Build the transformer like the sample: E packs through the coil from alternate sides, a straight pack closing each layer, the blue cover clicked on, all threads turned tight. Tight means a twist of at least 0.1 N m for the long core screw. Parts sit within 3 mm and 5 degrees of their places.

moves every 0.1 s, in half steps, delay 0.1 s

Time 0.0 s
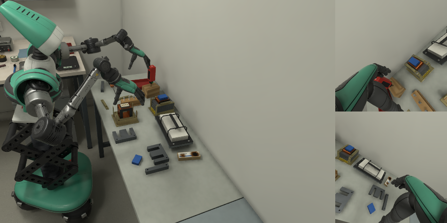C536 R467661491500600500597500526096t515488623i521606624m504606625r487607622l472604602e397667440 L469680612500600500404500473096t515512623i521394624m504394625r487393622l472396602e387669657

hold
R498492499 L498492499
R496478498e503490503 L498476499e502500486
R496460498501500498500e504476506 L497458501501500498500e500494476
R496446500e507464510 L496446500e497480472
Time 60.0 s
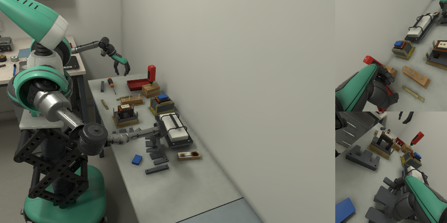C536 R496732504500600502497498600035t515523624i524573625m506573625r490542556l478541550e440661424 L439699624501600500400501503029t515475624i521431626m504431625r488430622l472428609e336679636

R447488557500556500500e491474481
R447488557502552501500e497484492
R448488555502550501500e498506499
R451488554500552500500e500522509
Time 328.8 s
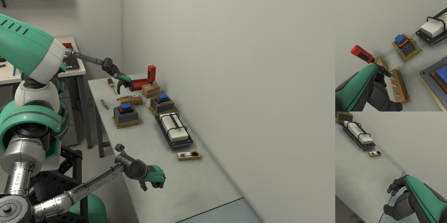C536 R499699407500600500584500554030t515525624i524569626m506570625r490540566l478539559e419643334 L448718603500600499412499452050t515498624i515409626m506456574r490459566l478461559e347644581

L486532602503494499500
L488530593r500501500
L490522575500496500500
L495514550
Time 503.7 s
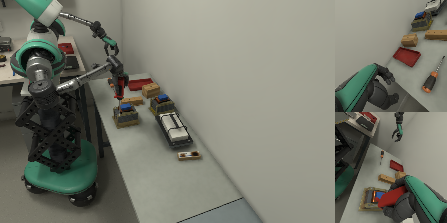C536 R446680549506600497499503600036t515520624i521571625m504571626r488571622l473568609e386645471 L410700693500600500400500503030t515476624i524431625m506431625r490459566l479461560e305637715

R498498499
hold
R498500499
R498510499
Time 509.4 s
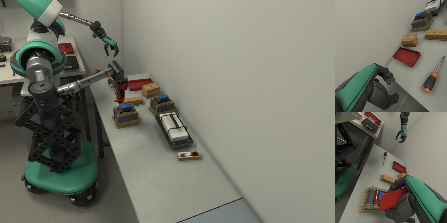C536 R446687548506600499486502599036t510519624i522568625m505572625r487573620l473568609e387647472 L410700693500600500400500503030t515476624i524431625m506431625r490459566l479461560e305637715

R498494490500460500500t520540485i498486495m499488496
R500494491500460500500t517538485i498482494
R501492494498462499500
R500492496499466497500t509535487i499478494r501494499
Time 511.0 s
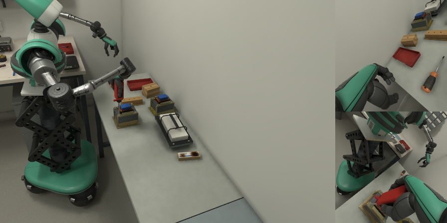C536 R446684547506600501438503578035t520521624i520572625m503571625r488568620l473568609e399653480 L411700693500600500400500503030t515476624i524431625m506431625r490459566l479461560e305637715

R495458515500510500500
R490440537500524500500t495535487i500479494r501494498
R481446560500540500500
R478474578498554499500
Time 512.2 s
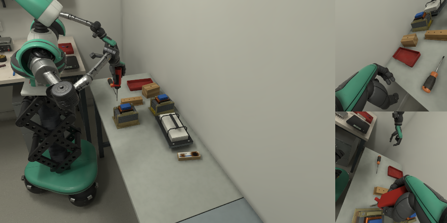C536 R439681576507600496502504600036t515520624i521571625m503571625r487571620l473568609e401652482 L411700693500600500400500503030t515476624i524431625m506431625r490459566l479461560e305637715

hold
hold
R497500488502498501500
R496504476
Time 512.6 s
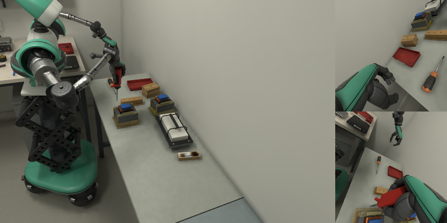C536 R439681575507600496502504600036t515520624i521571625m503571625r487571620l473568609e400652481 L411700693500600500400500503030t515476624i524431625m506431625r490459566l479461560e305637715

R494506469503498499500
R494506469503496499500
R495506472503496499500
R496506476
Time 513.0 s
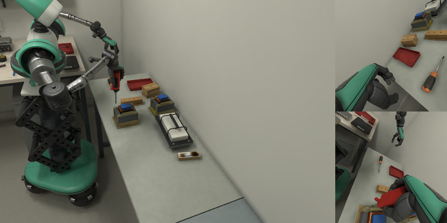C536 R438683569507600499499502600036t515520624i521571625m503571625r487571620l473568609e394650476 L410700693500600500400500503030t515476624i524431625m506431625r490459566l479461560e305637715

R500508487
R502508496
R502506501
hold
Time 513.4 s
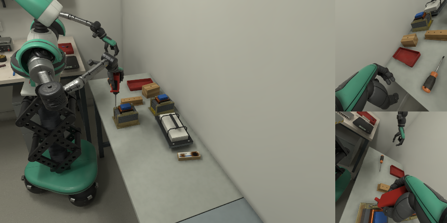C536 R438685567507600499499502600036t515520624i521571625m503571625r487571620l473568609e392649475 L411700693500600500400500503030t515476624i524431625m506431625r490459566l479461560e305637715

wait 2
R498500499
R500506500
R500510500
R499512502
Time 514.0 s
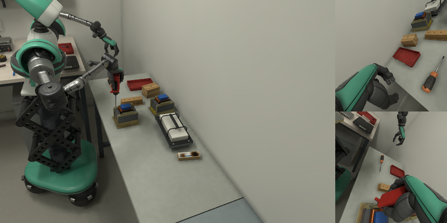C536 R438686567507600499499501600036t514520624i521570625m503571625r487571620l473568609e392649475 L410700693500600500400500503030t515476624i524431625m506431625r490459566l479461560e305637715

R498514499
Ri500483495m501490496r501494499
R501512498
hold
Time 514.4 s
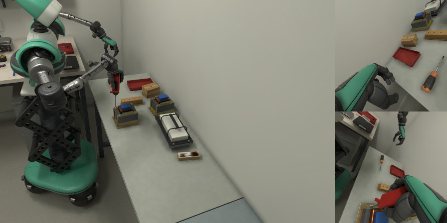C536 R438686567508600499499501600036t512520624i521570625m504571625r487572620l473568609e392649475 L410700693500600500400500503030t515476624i524431625m506431625r490459566l479461560e305637715

hold
hold
Rt503537488i499484496
hold
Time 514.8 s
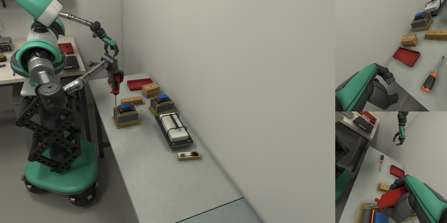C536 R438686567508600499499501600036t512520624i521570625m504572625r488572620l473568609e392649475 L410700693500600500400500503030t515476624i524431625m506431625r490459566l479461560e305637715

R501512498
Rt504537488
hold
hold
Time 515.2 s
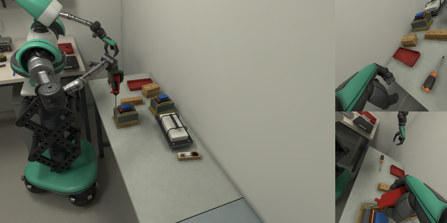C536 R438686567508600499499501600036t513520624i521570625m504572625r488572620l473568609e392649475 L410700693500600500400500503030t515476624i524431625m506431625r490459566l479461560e305637715

R501512498500502500500
hold
hold
hold
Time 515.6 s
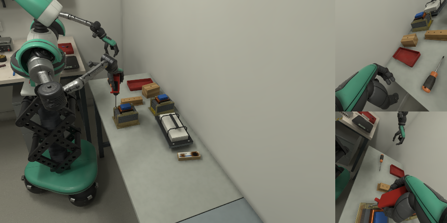C536 R438687567508600499500501600036t513520624i521570625m504572625r488572620l473568609e392649475 L410700693500600500400500503030t515476624i524431625m506431625r490459566l479461560e305637715

R501512498t504537488m500489497
hold
hold
R499512497
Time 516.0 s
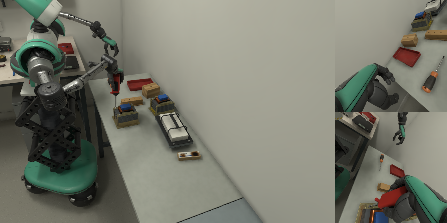C536 R438687567508600499500501600036t514520624i521571625m504572625r488572620l473568609e392649475 L410700693500600500400500503030t515476624i524431625m506431625r490459566l479461560e305637715

hold
R501512498
hold
R501512498
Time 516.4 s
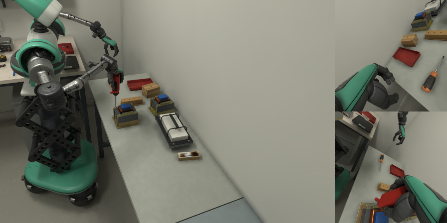C536 R438687567508600499500501600036t514520624i521571625m504572625r488572620l473568609e392649475 L410700693500600500400500503030t515476624i524431625m506431625r490459566l479461560e305637715

hold
R501512498501502503500
hold
R499512497t504536487i499482495
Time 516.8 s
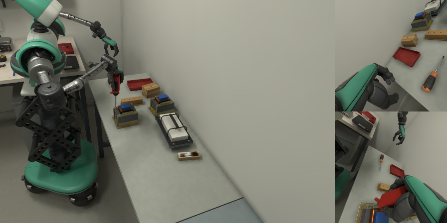C536 R438687567508600499501501600036t514520624i521571625m504572625r488572620l473568609e391649474 L410700693500600500400500503030t515476624i524431625m506431625r490459566l479461560e305637715

R499512497499500502500
R501512498
Rt507537488i500484496
R500512500t515540487i500489497m500490497
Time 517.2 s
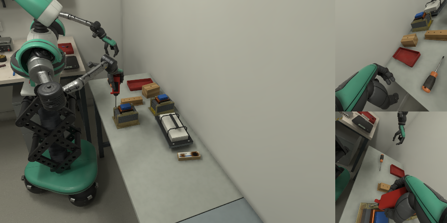C536 R438688567508600499500501600036t504517623i521565624m505571625r488573621l473568609e391649474 L410700693500600500400500503030t515476624i524431625m506431625r490459566l479461560e305637715

Rt520541487i500493498
Rt521541487m499491498r500492498
R502498501500500500500t522542487i499492498
hold
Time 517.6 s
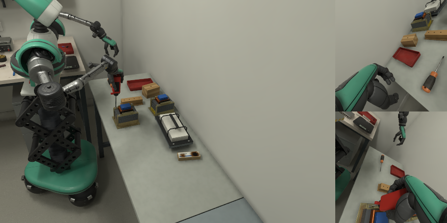C536 R438687567508600500497500600036t506518624i522566624m505571625r488574621l473568609e391649474 L410700693500600500400500503030t515476624i524431625m506431625r490459566l479461560e305637715

Rt523542486
hold
hold
R498498495498488499500t524542485i498490497
R494496489498470499500
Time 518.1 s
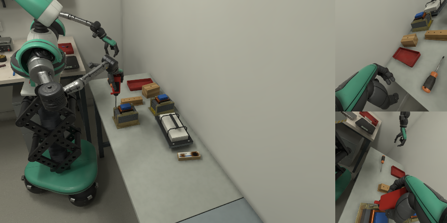C536 R438687567508600500495500600036t507518624i522567625m505572625r487574621l473568609e392650475 L410700693500600500400500503030t515476624i524431625m506431625r490459566l479461560e305637715

R495494487498462499500t522540485i498487496m499488496
R495494487498462499500t519538486i499483496
R498494490500462500500
R499494493500464500500t511536486i499480494r501493498
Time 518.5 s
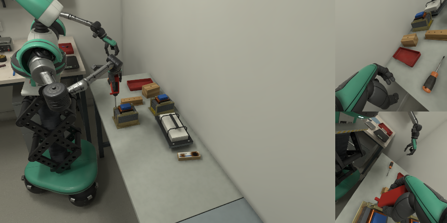C536 R437687565508600502465501594036t520521625i521572626m504573625r487571620l473568609e396653478 L411700693500600500400500503030t515476624i524431625m506431625r490459566l479461560e305637715

R500492496498468499500t506535487i499478494
R500492500498474499500
R501490503498482499500t499534488r500496500
R501490503498486499500
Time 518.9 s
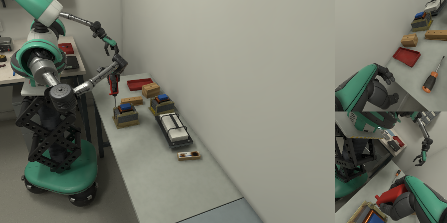C536 R437687565507600504444501583034t527523624i520573626m504570625r488566619l473568609e401655482 L411700693500600500400500503030t515476624i524431625m506431625r490459566l479461560e305637715

R499490502t494533488i500477493
R498492504t493533488r501496499
Rt492534488
hold
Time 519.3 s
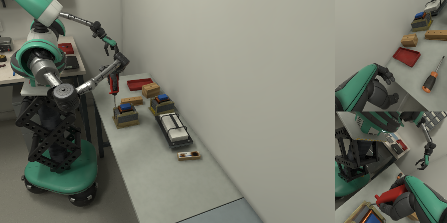C536 R438685565507600503440502580034t526522624i518573625m503570625r487565620l473568609e402655483 L410700693500600500400500503030t515476624i524431625m506431625r490459566l479461560e305637715

Rt491534487
hold
R498496499t491535487i502478494m501491497
R498486499
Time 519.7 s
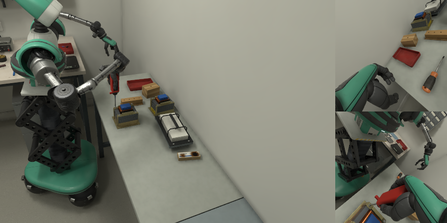C536 R437685565507600503440502580035t521521625i519572625m503570625r487567620l473568609e402655483 L410700693500600500400500503030t515476624i524431625m506431625r490459566l479461560e305637715

R502474501
R512452508500506500500t494536487i500480495
R526436514500516500500
R552454530498530499500e532490530
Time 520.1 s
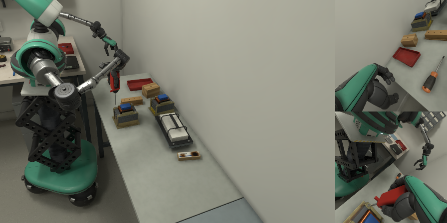C536 R439678566507600503443502582036t518521625i521571626m504571625r487569621l473568609e405654486 L410700693500600500400500503030t515476624i524431625m506431625r490459566l479461560e305637715

R575482543498542499500e536494536
R584496547497548501500
R586502548498548499500
R582514546500546500500t496536487r502492497
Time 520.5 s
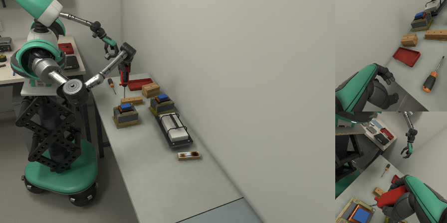C536 R455674575507600499470503595036t517520625i521571626m504571625r487570621l473568609e413654494 L411700693500600500400500503030t515476624i524431625m506431625r490459566l479461560e305637715

R575528543500544500500
R559530534499536497500
R542524524499524497500i500482494r501493498
R523514513501512498500
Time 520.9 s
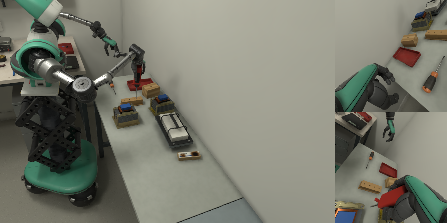C536 R469680583506600496498504600036t514520624i521570626m504572625r488572621l473568609e418656502 L411700693500600500400500503030t515476624i524431625m506431625r490459566l479461560e305637715

R507504503501504498500
hold
Rt501537487i499483495
R496498498
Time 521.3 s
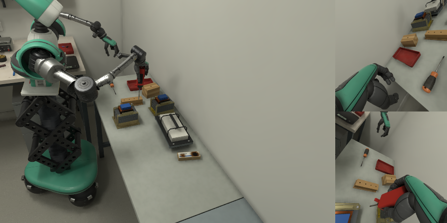C536 R471681583506600497502503600036t513520624i522570625m504572625r488572621l473568609e418656502 L411700693500600500400500503030t515476624i524431625m506431625r490459566l479461560e305637715

R485498493501500498500
R472496485
R465496480503498499500
R463496479503496499500t502537487e476494465
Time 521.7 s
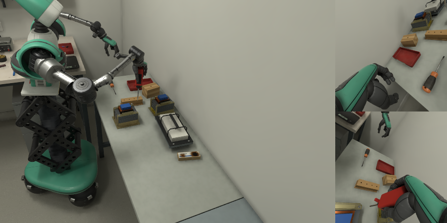C536 R468681581507600497501503600036t513520624i521570625m504572625r488572621l473568609e415656497 L411700693500600500400500503030t515476624i524431625m506431625r490459566l479461560e305637715

R464496482503498499500
R466496482503498499500
R479498488
hold
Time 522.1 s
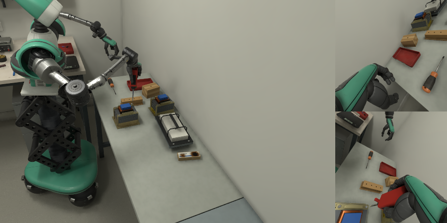C536 R460681578508600499499501600036t513520624i521570625m504572625r488572621l473568609e410655491 L410700693500600500400500503030t515476624i524431625m506431625r490459566l479461560e305637715

Rt503537487
hold
hold
hold
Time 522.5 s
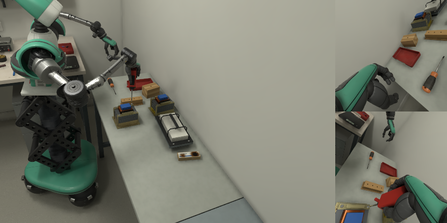C536 R460681578508600499499501600036t514520624i521570625m504572625r488572621l473568609e410655491 L411700693500600500400500503030t515476624i524431625m506431625r490459566l479461560e305637715

R496506498
R495516497
R498516499
R502510501
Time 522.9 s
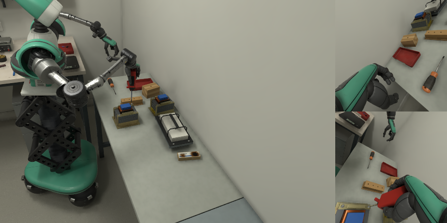C536 R460683577508600499499501600036t514520624i521570625m504572625r488572621l473568609e409656490 L411700693500600500400500503030t515476624i524431625m506431625r490459566l479461560e305637715

R502504501
hold
hold
R498498499
R498504499
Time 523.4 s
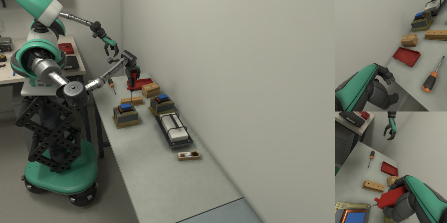C536 R460684577508600499499501600036t514520624i521570625m504572625r488572621l473568609e409656490 L411700693500600500400500503030t515476624i524431625m506431625r490459566l479461560e305637715

R500508500
R500512500
R500512500t503537487
R498514499
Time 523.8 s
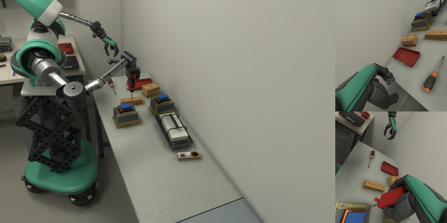C536 R460686578508600500499500600036t514520624i521570625m504572625r488572620l473568609e409657490 L410700693500600500400500503030t515476624i524431625m506431625r490459566l479461560e305637715

hold
R501514498
hold
R501514498
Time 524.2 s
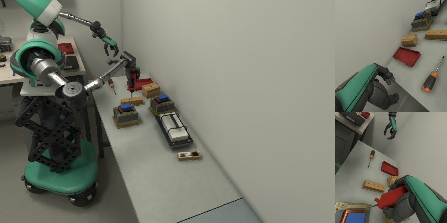C536 R460686578509600500499500600036t515520624i521570625m504572625r488572620l473568609e409657490 L410700693500600500400500503030t515476624i524431625m506431625r490459566l479461560e305637715

hold
R501514498499502502500
hold
hold
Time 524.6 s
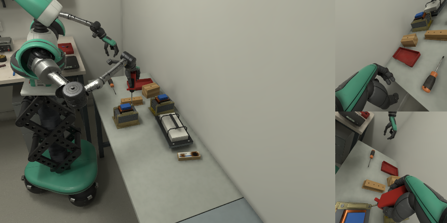C536 R460686578509600499500501600036t515520624i521570625m504572625r488572620l473568609e409657490 L410700693500600500400500503030t515476624i524431625m506431625r490459566l479461560e305637715

hold
R499514497
hold
hold
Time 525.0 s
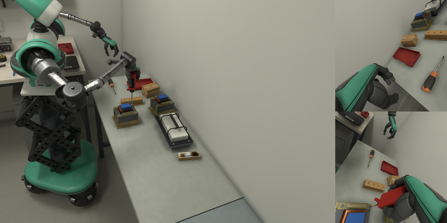C536 R460686578509600499500501600036t515520624i521570625m504572625r488572620l473568609e409657490 L410700693500600500400500503030t515476624i524431625m506431625r490459566l479461560e305637715

R501514498
hold
R501514498
hold
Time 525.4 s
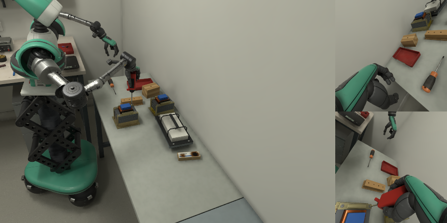C536 R460687577508600499500501600036t515520624i521570625m504571625r488572620l473568609e409657490 L410700693500600500400500503030t515476624i524431625m506431625r490459566l479461560e305637715

R501514498
hold
hold
hold
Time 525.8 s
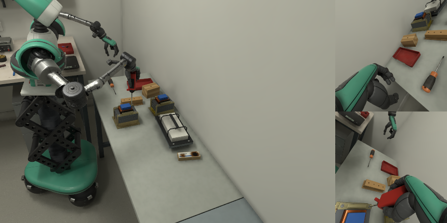C536 R460687578509600499500501600036t515520624i521570625m504571625r488572620l473568609e409657490 L410700693500600500400500503030t515476624i524431625m506431625r490459566l479461560e305637715

hold
R501514498
hold
R500514500499502502500
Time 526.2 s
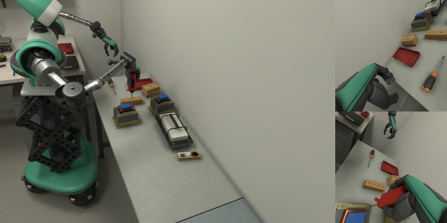C536 R460687577508600499500501600036t515520624i521570625m504571625r488572620l473568609e409657490 L410700693500600500400500503030t515476624i524431625m506431625r490459566l479461560e305637715

hold
R499514497
hold
R501514498
